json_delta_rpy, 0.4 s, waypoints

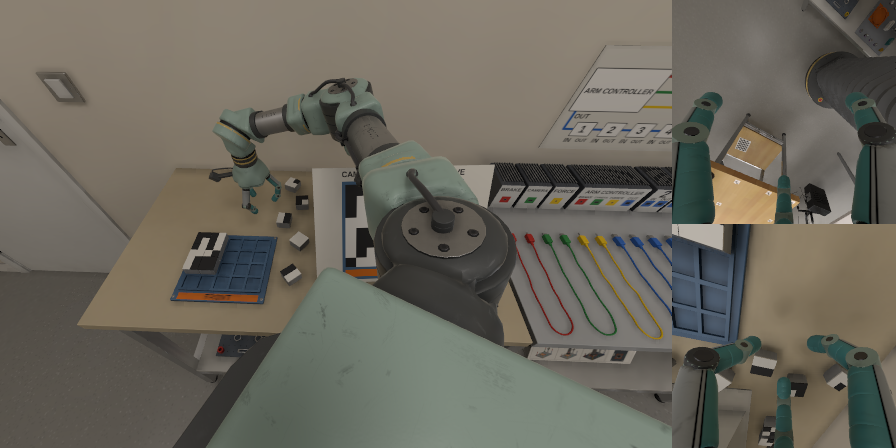R 530 -471 87, 1 -7 -100, 20 -98 7, 60, tips 0 -38 146, 33 19 147, -33 19 146. L 354 383 407, 0 0 -100, 0 -100 0, 142, tips 0 82 147, 71 -41 147, -71 -41 147. Base. Head -62 50. Camera 62 -68 670, 30 -56 -77, -88 -48 0

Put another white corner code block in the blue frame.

{"right": {"position": {"x": 0.4, "y": -142.1, "z": -23.5}, "rotation": {"roll": -10.7, "pitch": -2.8, "yaw": -9.0}, "thumb": {"thumb_x": 0.0, "thumb_y": 0.1, "thumb_z": -0.1}, "index": {"index_x": -0.1, "index_y": -0.2, "index_z": 0.0}, "middle": {"middle_x": -0.4, "middle_y": 0.4, "middle_z": 0.0}}, "left": {"position": {"x": -0.3, "y": -0.3, "z": 0.2}}, "base": {"forward": 0.1, "left": 0.0, "turn_left": 0.0}}
